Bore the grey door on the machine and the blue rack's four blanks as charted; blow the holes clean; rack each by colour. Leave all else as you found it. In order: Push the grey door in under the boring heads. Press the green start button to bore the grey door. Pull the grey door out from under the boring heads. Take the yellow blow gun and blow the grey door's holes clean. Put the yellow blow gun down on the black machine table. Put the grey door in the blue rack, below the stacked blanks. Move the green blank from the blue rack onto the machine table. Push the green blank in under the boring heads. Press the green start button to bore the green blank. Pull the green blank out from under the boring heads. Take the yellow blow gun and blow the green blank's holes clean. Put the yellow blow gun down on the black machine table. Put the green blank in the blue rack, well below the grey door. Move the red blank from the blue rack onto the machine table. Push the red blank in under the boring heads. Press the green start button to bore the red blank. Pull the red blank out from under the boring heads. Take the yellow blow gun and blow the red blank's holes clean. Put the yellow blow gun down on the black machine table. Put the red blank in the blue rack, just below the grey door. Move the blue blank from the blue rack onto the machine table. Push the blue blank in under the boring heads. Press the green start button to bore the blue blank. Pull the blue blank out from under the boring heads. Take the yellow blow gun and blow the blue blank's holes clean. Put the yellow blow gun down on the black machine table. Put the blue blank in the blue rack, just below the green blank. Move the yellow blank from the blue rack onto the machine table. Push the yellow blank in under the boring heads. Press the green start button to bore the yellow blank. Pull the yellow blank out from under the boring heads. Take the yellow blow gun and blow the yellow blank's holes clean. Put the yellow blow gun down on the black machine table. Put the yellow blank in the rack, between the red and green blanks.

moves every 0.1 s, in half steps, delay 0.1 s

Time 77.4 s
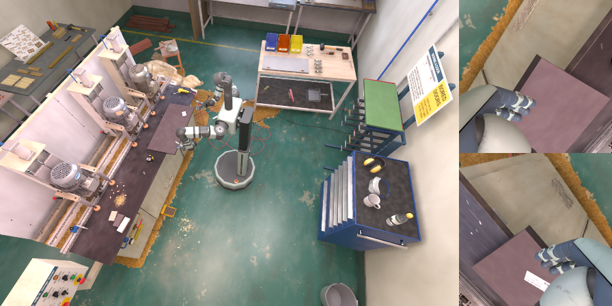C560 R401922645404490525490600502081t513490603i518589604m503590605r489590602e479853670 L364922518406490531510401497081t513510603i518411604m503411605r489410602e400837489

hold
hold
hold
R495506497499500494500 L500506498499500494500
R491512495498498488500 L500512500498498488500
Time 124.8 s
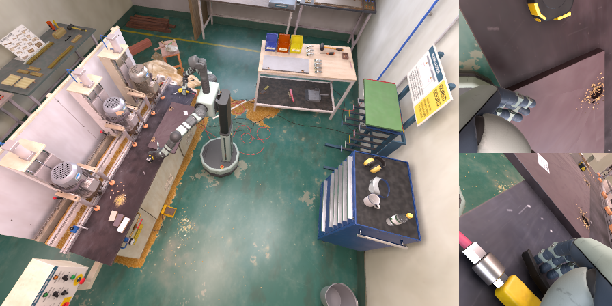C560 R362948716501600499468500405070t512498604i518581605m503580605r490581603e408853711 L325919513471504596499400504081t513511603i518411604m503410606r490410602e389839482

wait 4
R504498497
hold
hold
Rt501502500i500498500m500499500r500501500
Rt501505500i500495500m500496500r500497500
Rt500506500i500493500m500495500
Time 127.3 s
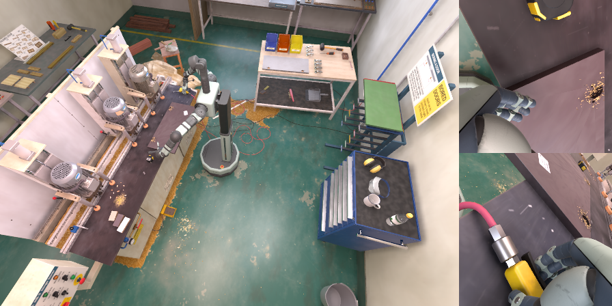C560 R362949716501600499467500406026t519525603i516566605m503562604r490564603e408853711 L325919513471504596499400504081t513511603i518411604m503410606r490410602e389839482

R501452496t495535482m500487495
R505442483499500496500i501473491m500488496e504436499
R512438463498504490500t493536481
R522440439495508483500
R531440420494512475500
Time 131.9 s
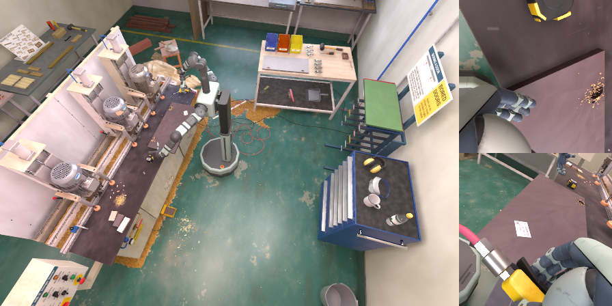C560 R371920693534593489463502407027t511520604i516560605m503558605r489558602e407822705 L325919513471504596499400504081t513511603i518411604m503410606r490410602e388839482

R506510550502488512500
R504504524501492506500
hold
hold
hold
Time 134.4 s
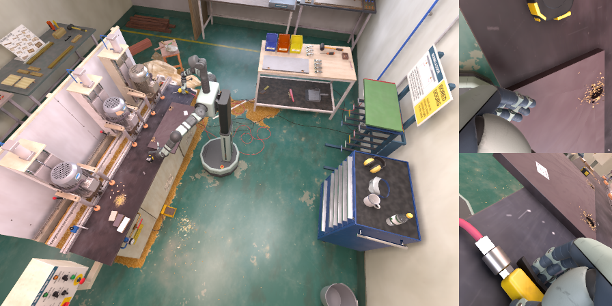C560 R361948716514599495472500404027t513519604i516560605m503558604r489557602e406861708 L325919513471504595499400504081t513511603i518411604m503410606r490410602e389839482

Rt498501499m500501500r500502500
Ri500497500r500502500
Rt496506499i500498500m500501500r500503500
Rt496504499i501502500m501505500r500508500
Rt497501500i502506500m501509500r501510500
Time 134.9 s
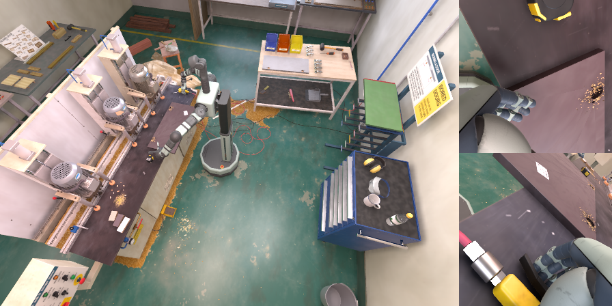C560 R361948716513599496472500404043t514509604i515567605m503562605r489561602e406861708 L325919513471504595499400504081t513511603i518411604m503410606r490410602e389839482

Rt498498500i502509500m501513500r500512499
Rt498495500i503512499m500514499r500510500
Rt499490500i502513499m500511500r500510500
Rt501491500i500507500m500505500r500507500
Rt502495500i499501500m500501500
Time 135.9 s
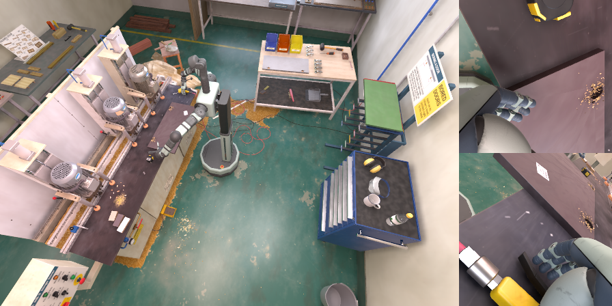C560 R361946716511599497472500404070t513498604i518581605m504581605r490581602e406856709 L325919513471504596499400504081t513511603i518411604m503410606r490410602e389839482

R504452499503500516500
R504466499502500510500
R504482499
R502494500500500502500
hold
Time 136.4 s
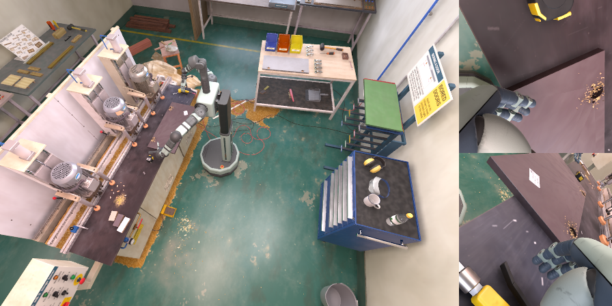C560 R361936716501600500472500404070t513498604i518581605m504581605r490581602e408842711 L325919513471504596499400504081t513511603i518411604m503410606r490410602e389839482

R502498500
hold
R502502500
R502510500500502500500
R504520499
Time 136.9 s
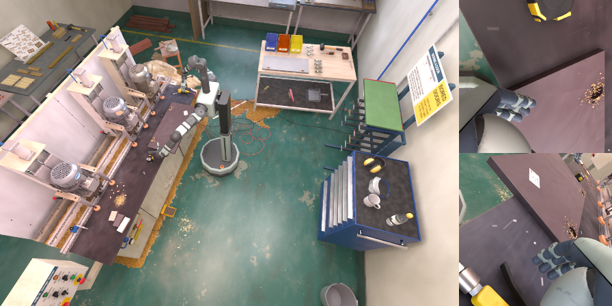C560 R361936716500600500472500404070t513498604i518581605m504581605r490581602e408842711 L325919513471504596499400504081t513511603i518411604m503410606r490410602e389839482

R506530499500502500500
R504534501500502500500
R504532501500502500500
R504528499
R502524500
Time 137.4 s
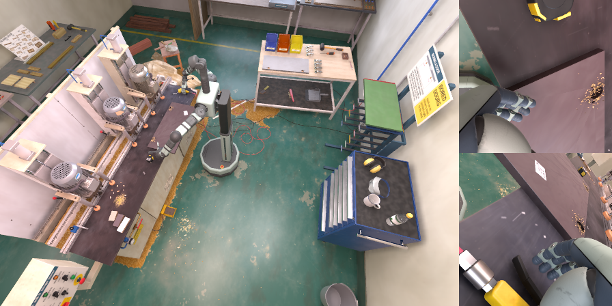C560 R362943716501600500470500405070t513498604i518581605m504581605r490581602e408849711 L325919513471504595499400504081t513511603i518411604m503410606r490410602e389839482

R502516500
R504510499
R502504498
hold
R502500500
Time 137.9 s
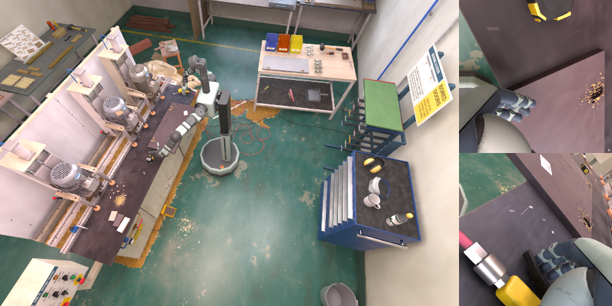C560 R362948716501600500470500405070t513498604i518581605m504581605r490581602e407854710 L325919513471504596499400504081t513511603i518411604m503410606r490410602e389839482

hold
Rt500501500i500498500m500499500
Rt500505500i500495500m500496500r500497500
Rt500506500i500494500m500495500r500495500
Rt500506500i500494500m500495500
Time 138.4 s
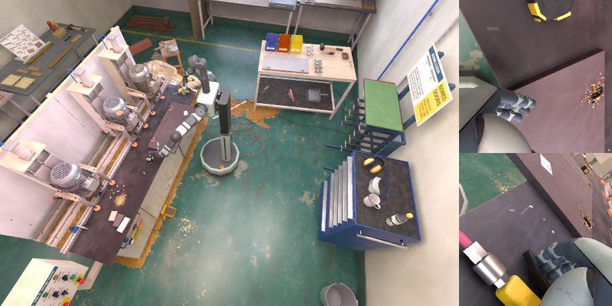C560 R362949716501600500470500405064t513501604i518578605m504578605r490579602e407854710 L325919513471504596499400504081t513511603i518411604m503410606r490410602e389839482

Rt500505500i500494500m500495500r500495500
Rt500505500i500494500m500495500r500495500
Rt500505500i500499500m500495500r500495500
Rt500505500m500495500r500495500
Rt499500500m500495500r500495500
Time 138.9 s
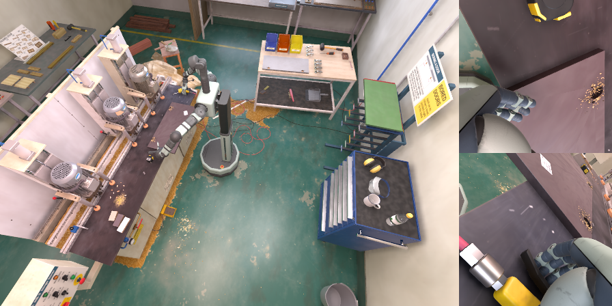C560 R362949716501600500470500405051t513507604i518572605m504571605r490572602e407854710 L325919513471504596499400504081t513511603i518411604m503410606r490410602e389839482

Rt500499500m500495500r500495500
Rt500501500i500498500m499500500r500496500
Rt501521497i500488499m500496499r500497500
Rt503538490i499479497m500491498
Rt504546483i499474495m500487497r500493499
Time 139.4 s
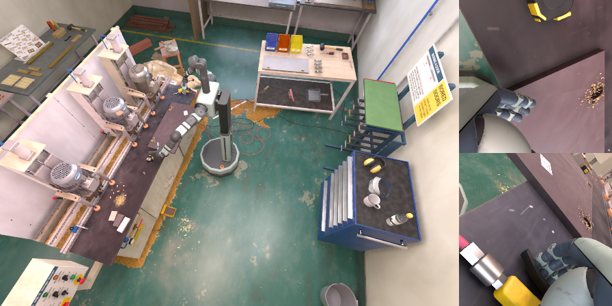C560 R362949716501600500470500405048t513509604i518571605m503568605r490566602e407854710 L325919513471504596499400504081t513511603i518411604m503410606r490410602e389839482

Rt503536485i499476495m500488497
R500490498t499532484i501470491m501484495r500494499
R500482498t497532484i501469490m501483495r500495499
R501468496r500495499
R501452496t495535482i500472491m500487496
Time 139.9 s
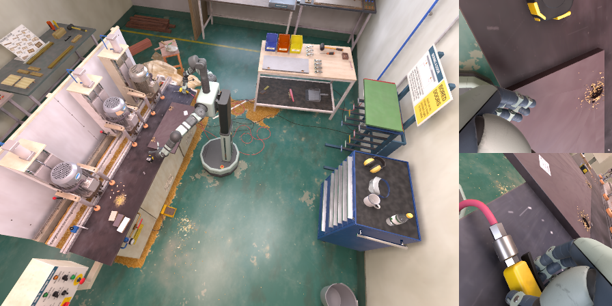C560 R362947716501600500469500405025t520523603i515563605m504558604r490557601e408853711 L325919513471504596499400504081t513511603i518411604m503410606r490410602e388839482

R505442483499502496500t494536481m501489496r500497500e505436503
R512438463496506490500e503424495
R522438441495508483500t492536481r500497500e495420485
R531438422494512475500e494418479
R535440409493516471500t491536481r501496499
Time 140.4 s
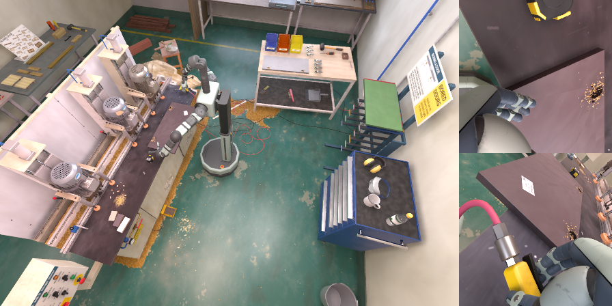C560 R366932707511599497463501407025t520523604i515562605m503558605r489555601e408835710 L325919513471504595499400504081t513511603i518411604m503410606r490410602e389839482

R537442406493516469500
R532446403492516467500t491537480
R522450401491516469500
R505456398491516469500
R490460394491516469500
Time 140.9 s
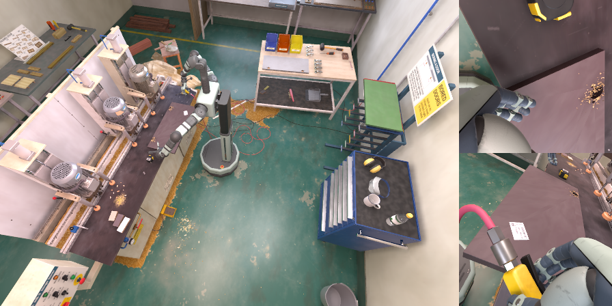C560 R374918681537592486449507414026t516521604i515561605m503558605r490556601e408817703 L325919513471504596499400504081t513511603i518411604m503410606r490410602e389839482

R480466394491514469500t493538480i502475491
R478470398491514471500
R484474418494512477500
R490480443495508485500i501477492
R495488468494504491500
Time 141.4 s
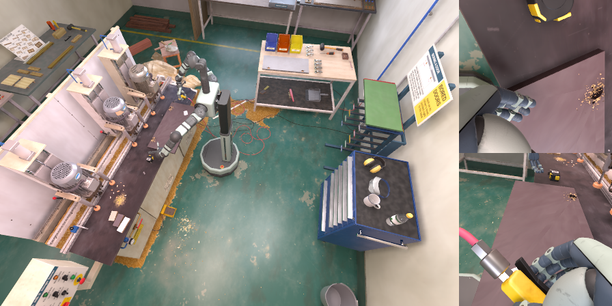C560 R370910655557578474441517421027t509519604i517559605m504558604r490559602e403815697 L324919513471504595499400504081t513511603i518411604m503410606r490410602e389839482

R500494490t502540481i499480493m500490496
R502496500498500500500t505540481i498482494r500491497
hold
Rt507540481i499482493
hold
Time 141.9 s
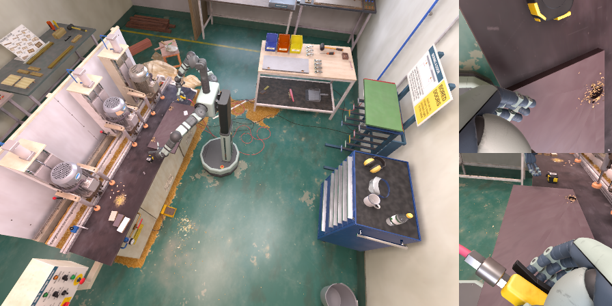C560 R370909652558577472440517422027t506519603i519558605m504558604r490560602e402815696 L325919513471504596499400504081t513511603i518411604m503410606r490410602e389839482

Rt507541481m500490497r500492498
hold
hold
hold
Rt506540481i498479493
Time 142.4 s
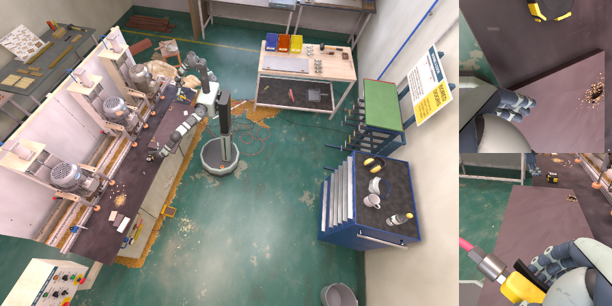C560 R370909652558577472440517422027t509519604i519559605m503558604r490559601e402815696 L325919513471504595499400504081t513511603i518411604m503410606r490410602e389839482

hold
hold
hold
Rt502540480i501477492r500495499
hold
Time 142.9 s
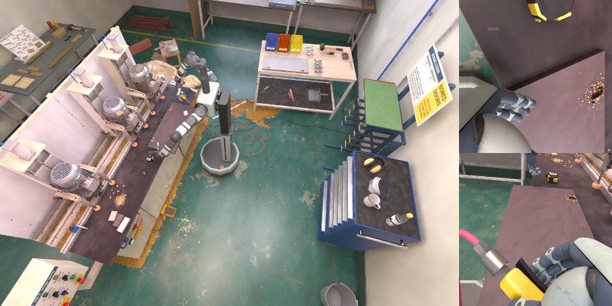C560 R370909652558577472440517422027t513519604i516560605m503557604r490556601e402815696 L325919513471504596499400504081t513511603i518411604m503410606r490410602e389839482

hold
hold
hold
hold
hold
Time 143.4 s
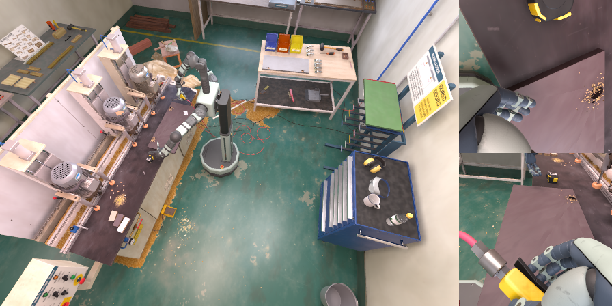C560 R370909652558577472440517422027t513519604i519560605m503557604r490557601e402815696 L325919513471504596499400504081t513511603i518411604m503410606r490410602e389839482

hold
hold
hold
hold
hold
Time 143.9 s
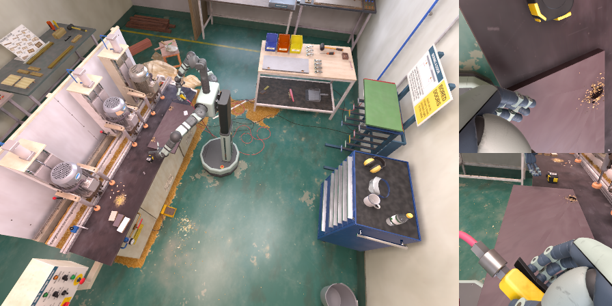C560 R370909652558577472440517422027t513519604i519560605m503557604r490557601e402815696 L325919513471504596499400504081t513511603i518411604m503410606r490410602e389839482

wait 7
Rm501491498r500494498
R502500502500498498500
R505506503501494496500
R509516507503490493500
R516526509505486491500
R520532513506482489500
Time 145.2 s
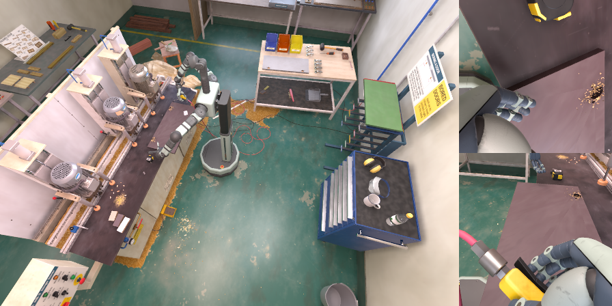C560 R371911653561575475443520420027t513519604i519560605m504557605r489557601e400816695 L325919513471504595499400504081t513511603i518411604m503410606r490410602e389839482

R518530511504482489500
R514520508503486493500
R509510505
hold
R502498502500498500500
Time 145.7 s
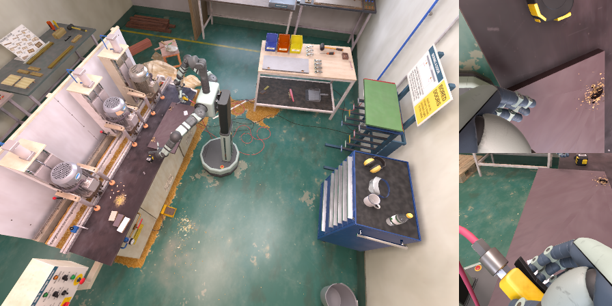C560 R375918655569571486455527415027t513519604i519560605m504558605r489557601e394820691 L325919513471504596499400504081t513511603i518411604m503410606r490410602e389839482

hold
hold
hold
hold
hold
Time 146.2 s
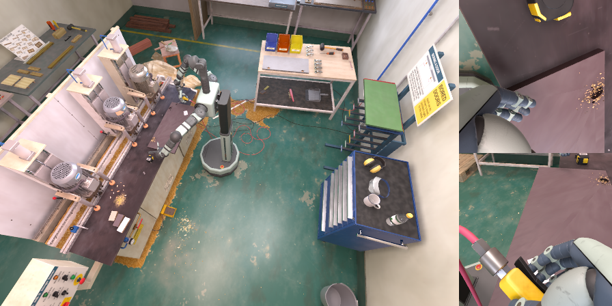C560 R375918655569571487455527415027t513519604i519560605m504558605r489557601e394820690 L325919513471504596499400504081t513511603i518411604m503410606r490410602e389839482

hold
hold
hold
hold
hold
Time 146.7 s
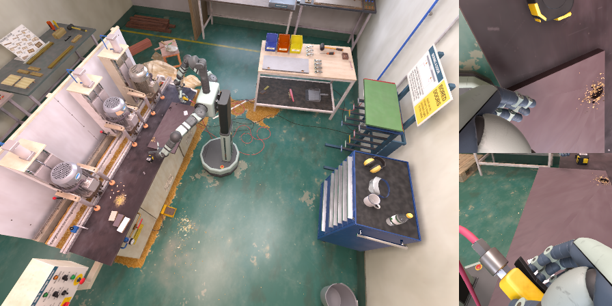C560 R375918655569571487455527415027t513519604i519560605m504558605r489557601e394820690 L325919513471504596499400504081t513511603i518411604m503410606r490410602e389839482

hold
hold
hold
Ri497477491r501493498
hold
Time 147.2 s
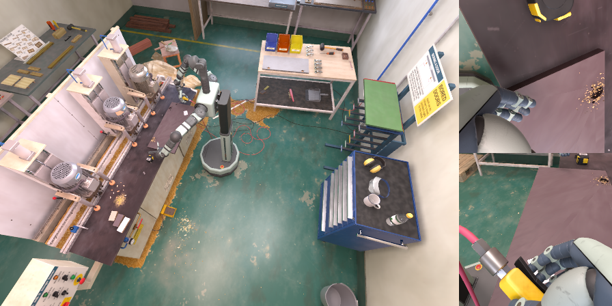C560 R375918655569571487455527415027t513519604i519560605m504558605r489557601e394820690 L325919513471504596499400504081t513511603i518411604m503410606r490410602e389839482

hold
R497500484
R492500463498498500500
R485498436498494500500
R479498410498494502500
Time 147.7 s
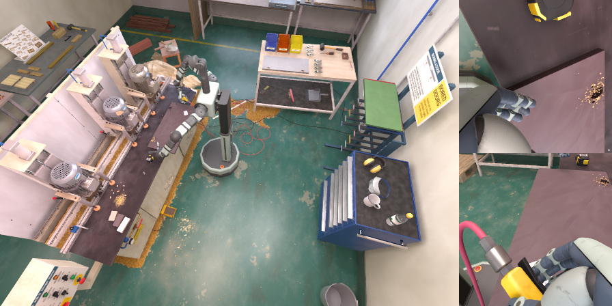C560 R374918652569571487456527415026t515520604i514560605m504557605r490555601e393820689 L325919513471504595499400504081t513511603i518411604m503410606r490410602e389839482

R474498395496494503500t499540480r501494498
R473498391496492503500
R473498389496492503500
R471496391496494503500
R472496393496494503500t498540480r500495498
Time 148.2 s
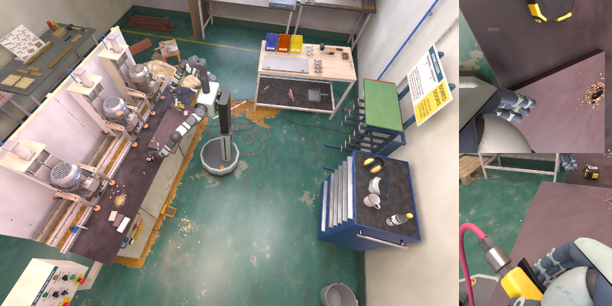C560 R367918627568572490460525412026t515520604i514560605m504557605r490554601e384824675 L325919513471504595499400504081t513511603i518411604m503410606r490410602e389839482

R474498393496494503500
R473498389496494503500
R473496389496494503500
R473496391496492503500
R473496391496492503500
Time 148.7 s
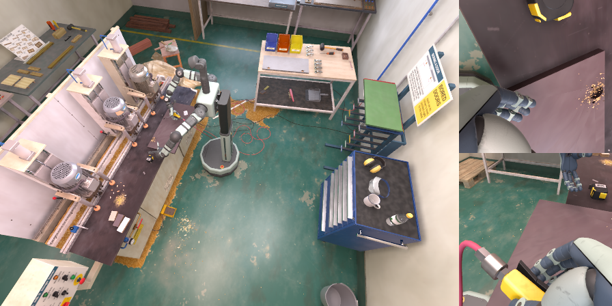C560 R358918594567574492465522409027t513520604i514560605m504557605r490554600e377832657 L325919513471504595499400504081t513511603i518411604m503410606r490410602e389839482

R474496397496494503500
R478496404496494503500t504538481i502476491m500489495r500498500
R484496428496496503500t509537482r500500501
R490496453
R494494479t515536484m501493498r500502501
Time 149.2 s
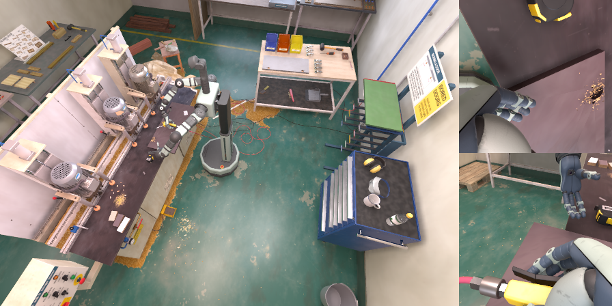C560 R352918567566575494470519407022t501522602i516560604m503556604r490550599e376844637 L324919513471504595499400504081t513511603i518411604m503410606r490410602e389839482

hold
Rt516537483i501477492
hold
Rt516537482m500494497r500498500
hold
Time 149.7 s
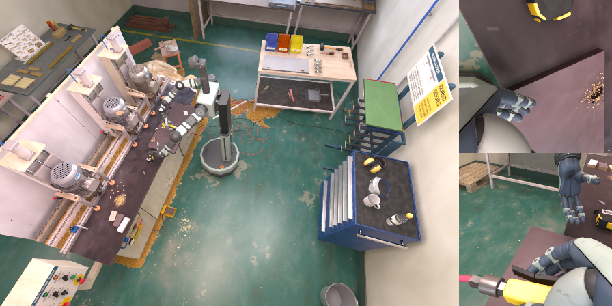C560 R351918564566575494470519407022t504522603i518560605m503555605r490552600e376846634 L325919513471504596499400504081t513511603i518411604m503410606r490410602e389839482

Rt514537482r499500500
Rm501496498r499504501
hold
Ri499474490r500503501
R503498504500498500500t505536481m500496498r501499500
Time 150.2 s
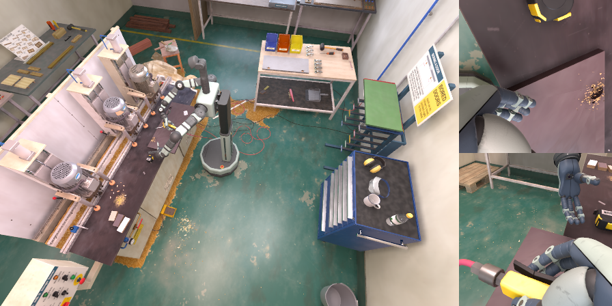C560 R351917564566575493470519407023t512523604i518562605m503554604r489553601e376846634 L325919513471504595499400504081t513511603i518411604m503410606r490410602e389839482

hold
hold
hold
Ri498472490r500501500
hold
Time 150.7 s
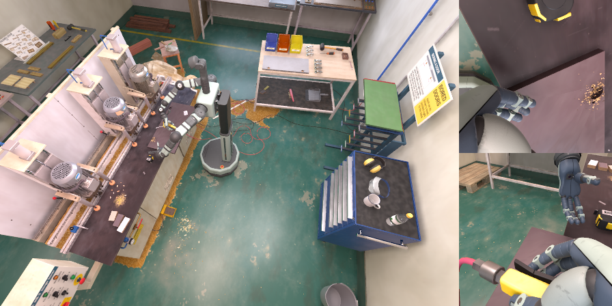C560 R351918564566575494470519406023t515523604i519563605m503554604r490553601e376846634 L325919513471504595499400504081t513511603i518411604m503410606r490410602e389839482

hold
Rt502535481r500499500
hold
Rt500535482i503471490m501497499
Rt499535482r500501500
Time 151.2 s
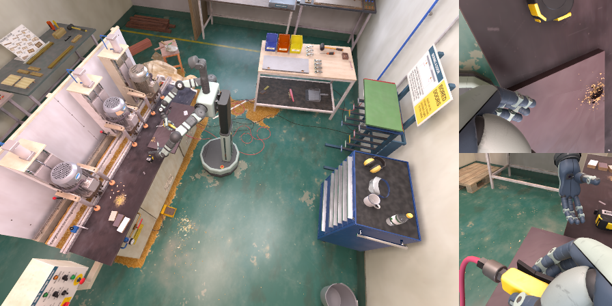C560 R351918564566575494470519406022t517524604i514563605m502554604r490553601e376846634 L325919513471504596499400504081t513511603i518411604m503410606r490410602e389839482

hold
hold
Ri497472490m501495498r500499500
hold
hold
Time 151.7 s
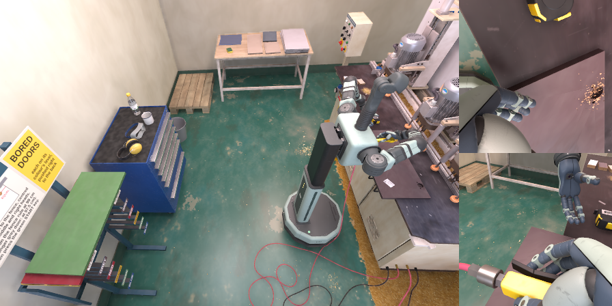C550 R750828539434575492510519598022t510524603i519563605m503555604r490554601e739756466 L765829595549504413502400496081t513511603i518411604m503410606r490410602e695749612

Rt507534482r500501500
Rr500502501
hold
Rm501496498r499500500
Ri502471490r500501500
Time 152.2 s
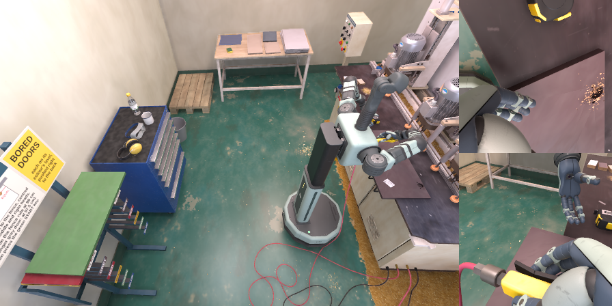C550 R750828539434575492510519598022t513524604i515563605m503554604r490555602e739756466 L765829595549504413502400496081t513511603i518411604m503410606r490410602e695749612

hold
hold
Ri497472490r500498499
hold
hold
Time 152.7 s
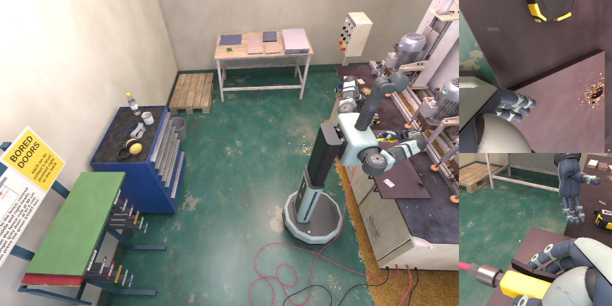C550 R750828539434575492510519598022t512524604i519563605m504554604r490555602e739756466 L765829595549504413502400496081t513511603i518411604m503410606r490410602e695749612

hold
hold
hold
hold
R501498482
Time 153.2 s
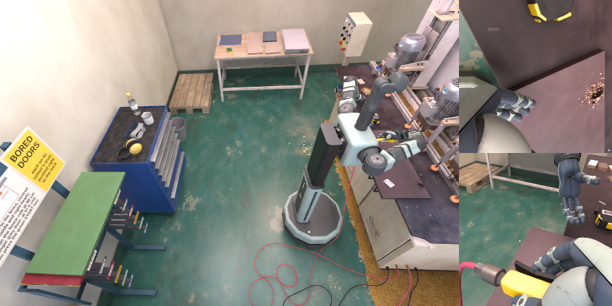C550 R750828539434575492510519598022t513524604i515563605m503554604r490553601e739756466 L764829595549504413502400496081t513511603i518411604m503410606r490410602e695749612

R502498462500498498500
R505498436502498494500
R506500412504498492500
R508502394504496492500t503534482i502471490m500497499
R509502390502496494500
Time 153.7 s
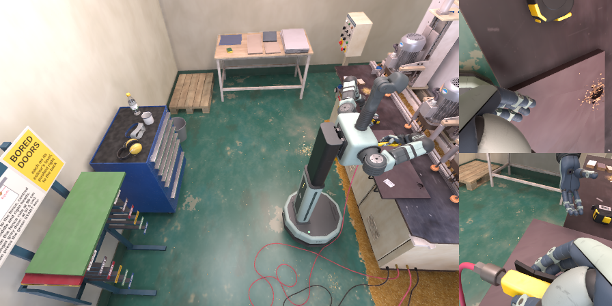C550 R751828527437577493510517598022t513524604i515563605m503554604r490553601e742749456 L765829595549504413502400497081t513511603i518411604m503410606r490410602e695749612

R509502390502496492500e507470426
R509502390504496492500e503474428
R509502386504496492500e499476434
R509502386502496492500e494476440
R509500388502496492500e492480440
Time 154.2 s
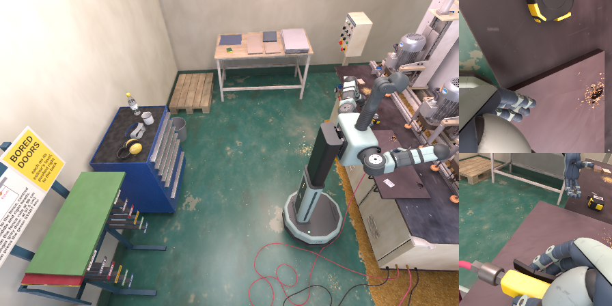C550 R754830498443582495509513599022t512524604i518563605m503554604r490553601e744740437 L765829595549504413502400496081t513511603i518411604m503410606r490410602e695749612

R509502390502496492500
R509502388502496492500
R507502388504496492500
R509502388504494492500
R509502388502494494500
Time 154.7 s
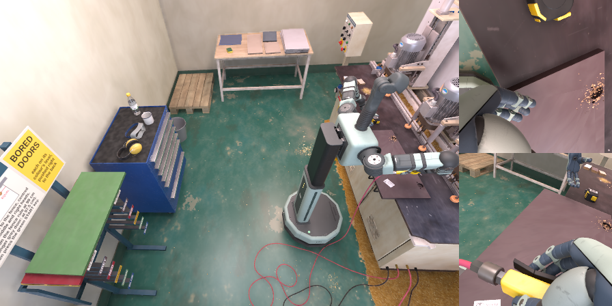C550 R757831468449586496508509599022t512524604i518563605m503554604r490553601e740735420 L765829595549504413502400496081t513511603i518411604m503410606r490410602e695749612

R509502388502496492500
R509502386502496492500
R509502388502496492500
R507502386502496492500
R507502388504496492500
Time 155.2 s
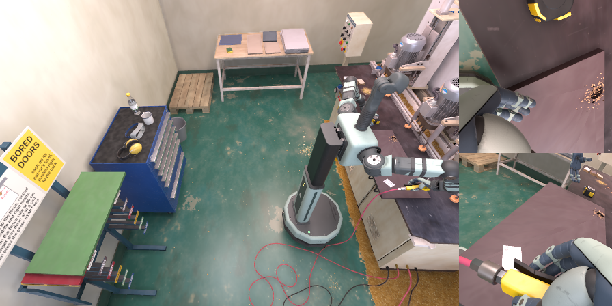C550 R760833438455589498506506600022t512524604i518563605m503554604r490553601e736736407 L764829595549504413502400496081t513511603i518411604m503410606r490410602e695749612

R509504390504496492500
R509504388502496492500
R507502390502494492500
R506502396502494492500
R504502404502496492500
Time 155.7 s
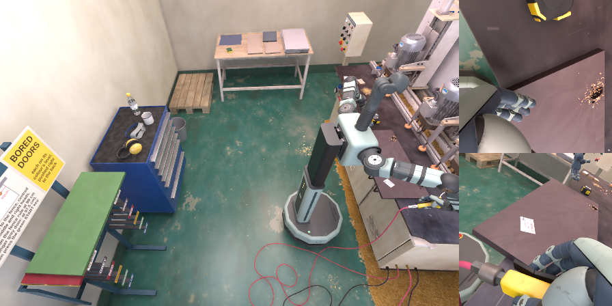C550 R763834409461592500504501600022t512524604i518563605m503554604r490553601e731743394 L764829595549504413502400496081t513511603i518411604m503410606r490410602e695749612

R503500428500498494500
R502500454500498496500
R501498480
R498496494
hold
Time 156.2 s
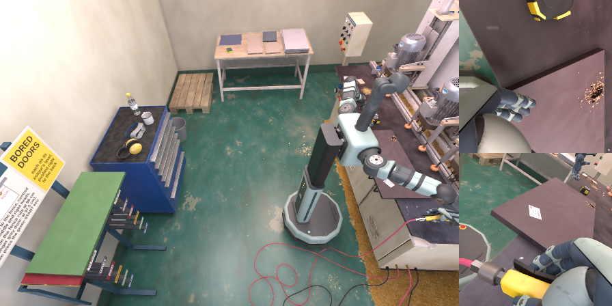C550 R764835392465594502503499600022t512524604i518563605m503554604r490553601e727752387 L764829594549504413502400496081t513511603i518411604m503410606r490410602e695749612

hold
R500502500
R504510498
R508520496
R510528494
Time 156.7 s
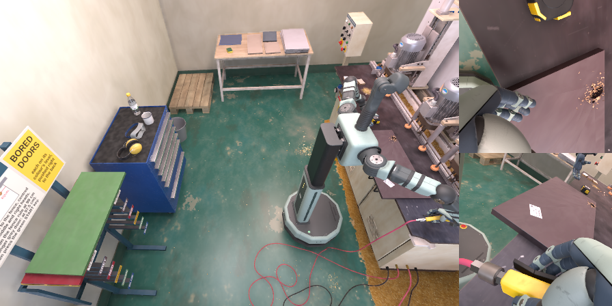C550 R765836391465594501503500600022t512524604i518563605m503554604r490553601e727754387 L764829595549504413502400496081t513511603i518411604m503410606r490410602e695749612

R512534495
R514536493498500500500
R514534493
R512530495500500498500
R508524496500500498500
